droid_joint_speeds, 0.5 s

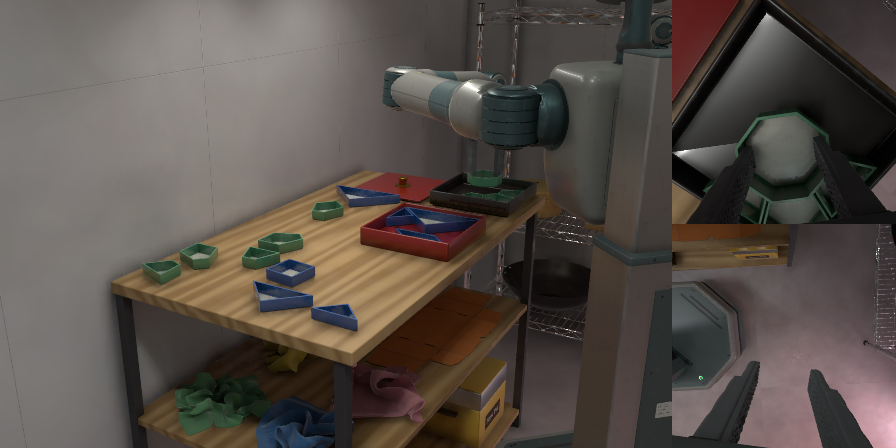R joints 127 64 -110 133 -70 89 32, 421 -320 227, 0 0 -100, 55 -84 0, 52. L joints 90 15 -95 82 -89 86 67, 656 18 74, -1 0 -100, 0 -100 0, 63. Torso joints 627. Base. Camera -1235 878 637, 92 -21 -33, -22 -97 -1

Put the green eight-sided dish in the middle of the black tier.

[0.00, 0.00, 0.00, 0.00, 0.00, 0.00, 0.00, 0.59, 0.00, 0.01, 0.00, 0.01, 0.00, 0.00, 0.00, 0.45, 0.000, 0.000, 0.000, 0.000]
